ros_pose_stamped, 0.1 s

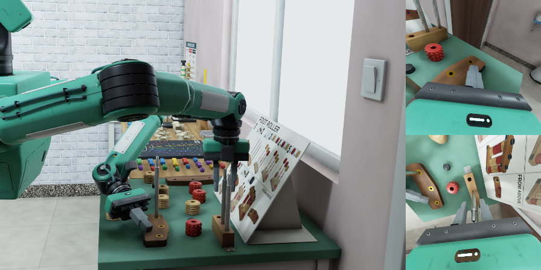R 637 -112 140, 0 0 -100, 100 1 0, 30. L 443 -116 32, 57 -72 -39, -79 -62 -1, 0. Camera 499 -1319 523, 6 98 -20, 100 -6 3
right_pose: {position: {x: 0.6374, y: -0.1125, z: 0.1401}, orientation: {x: -0.704, y: -0.710, z: -0.002, w: 0.001}}
right_gripper: {position: 0.0302}
left_pose: {position: {x: 0.4430, y: -0.1156, z: 0.0317}, orientation: {x: 0.749, y: -0.366, z: 0.497, w: 0.239}}
left_gripper: {position: 0.0000}

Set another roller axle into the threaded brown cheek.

right_pose: {position: {x: 0.6381, y: -0.1118, z: 0.1401}, orientation: {x: -0.707, y: -0.707, z: -0.002, w: 0.001}}
right_gripper: {position: 0.0002}
left_pose: {position: {x: 0.4432, y: -0.1152, z: 0.0251}, orientation: {x: 0.755, y: -0.368, z: 0.489, w: 0.236}}
